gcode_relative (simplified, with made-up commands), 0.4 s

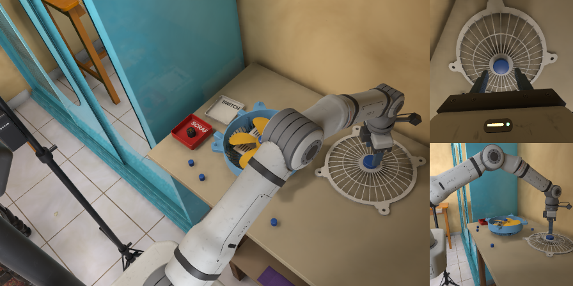R 745 -73 81, 1 0 -100, -71 -71 -1, 58. Camera 20 -334 1095, 36 51 -78, 68 -72 -16

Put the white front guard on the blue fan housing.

G91 G1 X0.4 Y0.4 Z-33.1
